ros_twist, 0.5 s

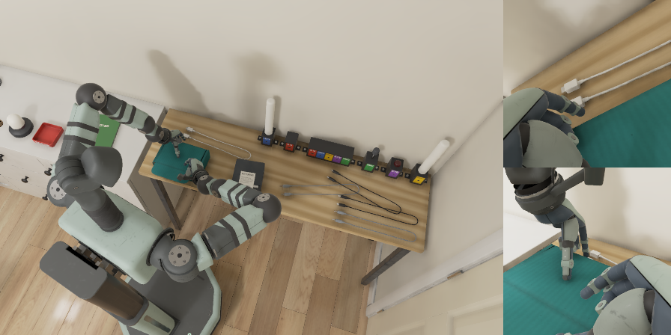R 413 78 109, -22 66 -72, 94 33 2, 28, tips 12 10 105, 13 65 105, 6 36 63, -8 34 55. L 509 170 68, -8 -35 -93, -89 -39 22, 61, tips 13 11 103, 13 -89 104, 5 -36 62, -8 -34 56. Base. Camera -72 -525 1495, 40 24 -88, 52 -86 0

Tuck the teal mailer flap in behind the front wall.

right_twist: {linear: {x: -0.096, y: 0.036, z: -0.016}, angular: {x: -0.14, y: -0.02, z: -0.32}}
right_gripper: {position: 0.025}
right_thumb: {thumb_x: 0.000, thumb_y: 0.002, thumb_z: 0.000}
right_index: {index_x: 0.000, index_y: 0.003, index_z: 0.000}
right_middle: {middle_x: 0.000, middle_y: 0.000, middle_z: 0.000}
right_ring: {ring_x: 0.000, ring_y: 0.000, ring_z: 0.000}
left_twist: {linear: {x: 0.000, y: 0.000, z: 0.000}, angular: {x: 0.00, y: 0.00, z: 0.00}}
left_gripper: {position: 0.060}
left_thumb: {thumb_x: 0.000, thumb_y: 0.000, thumb_z: 0.000}
left_index: {index_x: 0.000, index_y: 0.000, index_z: 0.000}
left_middle: {middle_x: 0.000, middle_y: 0.000, middle_z: 0.000}
left_ring: {ring_x: 0.000, ring_y: 0.000, ring_z: 0.000}
cmd_vel: {linear: {x: 0.000, y: 0.000}, angular: {z: 0.000}}
